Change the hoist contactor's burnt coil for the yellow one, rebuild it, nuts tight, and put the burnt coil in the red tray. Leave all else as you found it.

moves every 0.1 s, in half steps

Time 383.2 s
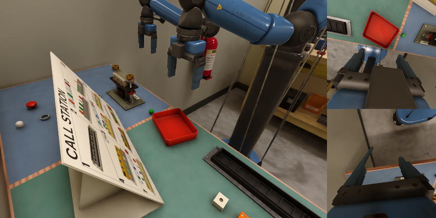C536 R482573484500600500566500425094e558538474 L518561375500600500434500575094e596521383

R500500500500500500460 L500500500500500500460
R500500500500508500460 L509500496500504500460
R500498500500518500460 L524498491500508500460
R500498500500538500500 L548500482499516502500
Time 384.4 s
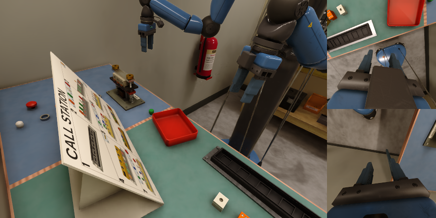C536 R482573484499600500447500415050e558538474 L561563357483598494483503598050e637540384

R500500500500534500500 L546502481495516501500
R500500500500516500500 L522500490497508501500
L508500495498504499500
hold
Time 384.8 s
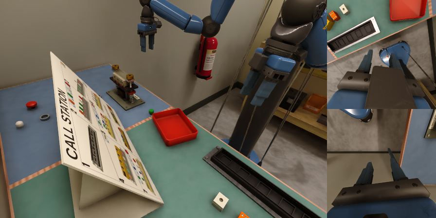C536 R482573484500600500437500422050e558538474 L565563355482598493489505599050e643540385

hold
hold
R502504501 L500506500
R502518501e500518500 L500520500e500518500
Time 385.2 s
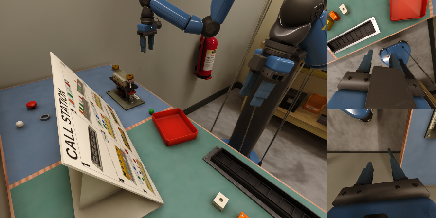C536 R482574485499600500438499422050e558538474 L565564355482598493489505599050e643540385

R500534500e500536500 L500534500e500536500
R501544498e500544500 L500542500e500544500
R498542499e500542500 L498540499e500542500
R500532500e498538499 L500532500e498538499
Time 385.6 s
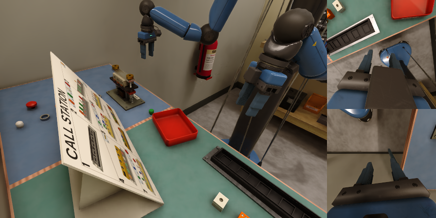C536 R482583484500600500438500422050e558546474 L565573355482598493489505599050e643549385

R500514500e497522501 L502516501e498522499
hold
hold
L500500500
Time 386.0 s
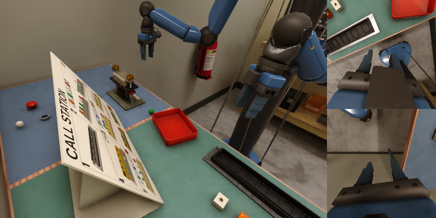C536 R482584484499600500438500422050e558549474 L565574355482598493489505599050e642552385

hold
hold
B502502495
B506505486
B511509474
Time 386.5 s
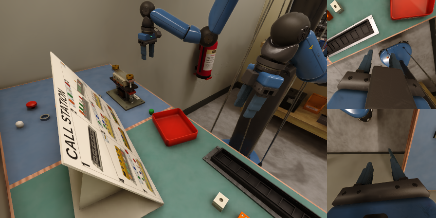C536 R483584486499600500436499423050e558549474 L563574355482598493491505599050e641552384

B516513463
B521516453
B525519444
B528521436
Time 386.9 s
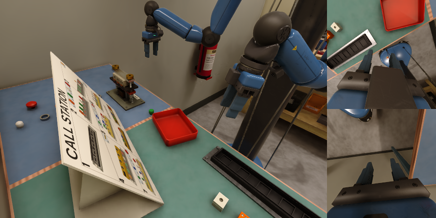C536 R488584496499600500426499433050e561549473 L550574354481598496504505600050e630552372

B530523430
B532524427
B533525424
B533525424
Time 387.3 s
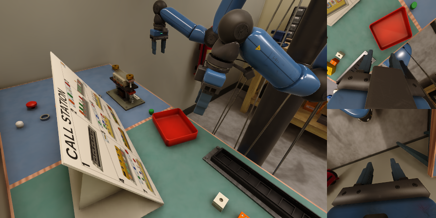C536 R499584509499600500413499451050e565549471 L528574358481598500527505596050e610552357

B532524425
B531523428
B529522433
B526520441
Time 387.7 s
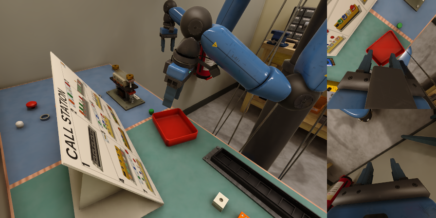C536 R512584520499600500404500471050e569549468 L507574366482598504547505588050e588552348

B522517449
B517514458
B513510468
B508507480
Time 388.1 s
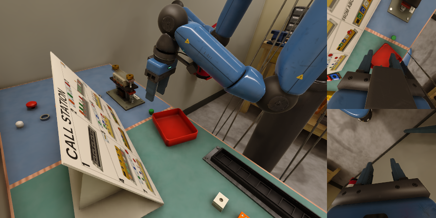C536 R521584525500600500401500484050e571549467 L495575373483598507558505581050e573552344

R503500502 B503503492
hold
hold
hold
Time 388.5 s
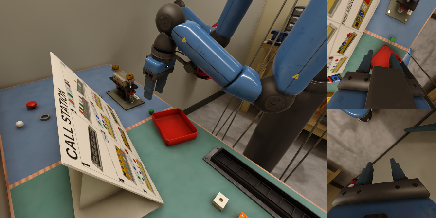C536 R523584526499600500401500485050e571549466 L495574375482598507560505580050e572552344

hold
hold
R489498487502504501500 L494494506501504503500
R480494472503510502500 L494486515501506505500
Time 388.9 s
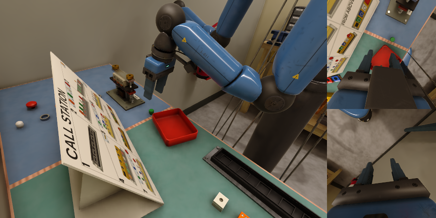C536 R522584525499600501401499487050e571549466 L494574375482598507560505579050e572552344

R462490450502520504500 L494482518501508505500
R447488429503528507500 L494484515501508505500
R438486417502532508500 L495490509
R435484413502532508500
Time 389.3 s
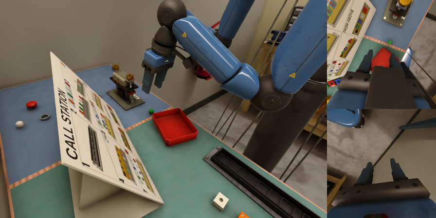C536 R511582511496600504400495506050e571550460 L493571378478597509564507577050e570551345

R435484410499534509500
R435486410497534510500
R434486412495532509500
R434484412494532506500
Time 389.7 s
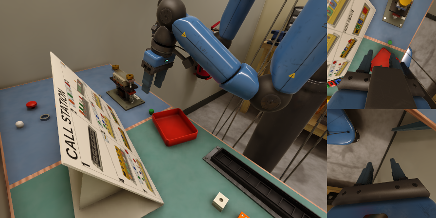C536 R497578491491599505405490531050e569550456 L493571378479597509564507577050e570551345

R435484410494534506500
R435484410492534505500
R435484410492534502500 L500500500
R435484410492534502500
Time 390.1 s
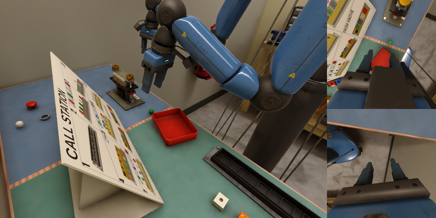C536 R482575472489599503417489554050e560548453 L493571378479597509564507577050e570551345

R435484410493534500500
R436486411492532498500
R438486409494532494500
R439488410493534491500
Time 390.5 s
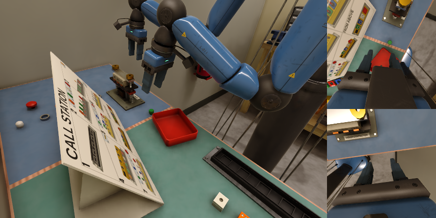C536 R468572452492600501433494574050e547544449 L493571378479597509564507577050e570551345

R438492412495534488500
R442496414498534487500
R449498425500532493500
R459498440499528497500
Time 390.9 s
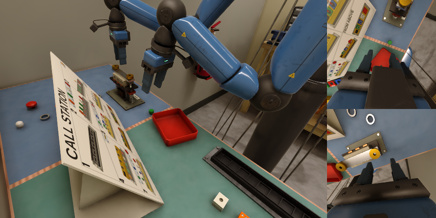C536 R455571433500600501454500589050e531534441 L493571378479597509564507577050e570551345

R475498464499520502500
R489498484499512502500
R498500496
hold
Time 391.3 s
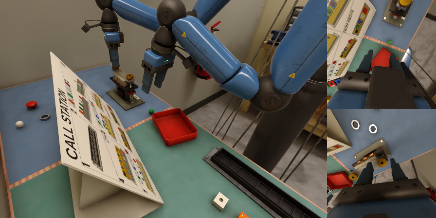C536 R451571428500600500463500593050e528531439 L493571378479597509564507577050e570551345

hold
hold
R500502500
R500504500
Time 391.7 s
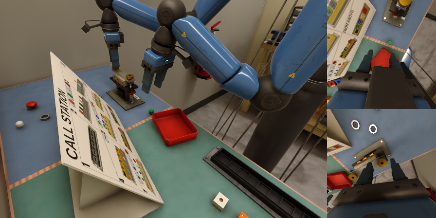C536 R451571428500600500463500593050e528531439 L493571378479597509564507577050e570551345

R502510501
R502514501
R502518501
R500516500500500500460
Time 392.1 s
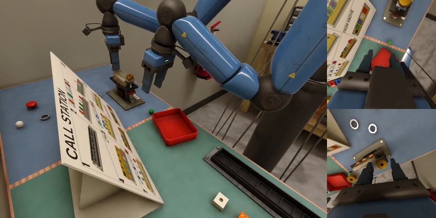C536 R451574428500600500463500593050e529532439 L493571378479597509564507577050e570551345

R500512500500500500460
R500506500499500502460
hold
R500500500500500500460
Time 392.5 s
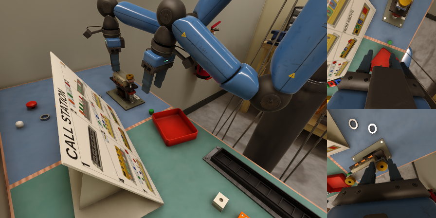C536 R451576428500600500463500593031e529532440 L493571378479597509564507577050e570551345

R500498500500500500469
R501498498
hold
hold
R501498498500478500500
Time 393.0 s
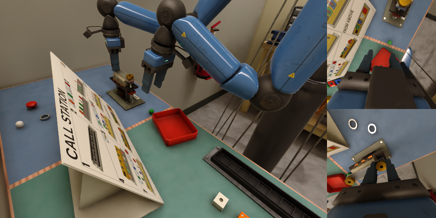C536 R451576429500600500463500593029e529532440 L493571378479597509564507577050e570551345

R501498498500452500500
R501498498500424500500
R501498498500402500500
R501498498500392500500
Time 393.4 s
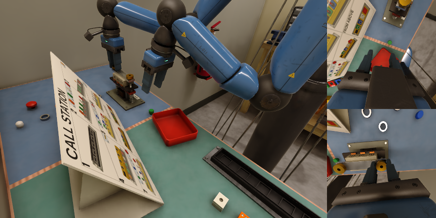C536 R451576429500600500421500561029e529532439 L493571378479597509564507577050e570551345

R501498498500390500500
R500498500500390500500
R500498500500390500500
R500498500500390500500
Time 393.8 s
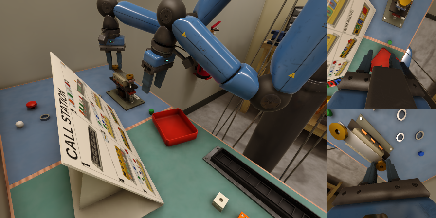C536 R451576429500600500402500482029e529532440 L493571378479597509564507577050e570551345

R500498500500390500500
R498498499500392500500
R498498499500392500500
R498498499500390500500
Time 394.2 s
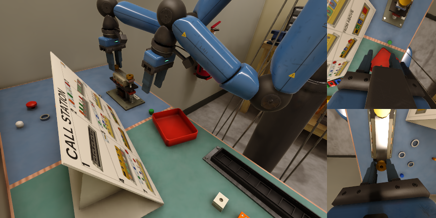C536 R451576429500600500447500415029e529532439 L493571378479597509564507577050e570551345

R498498499500390500500
R498498499500392500500
R498498499500390500500
R498498499500390500500
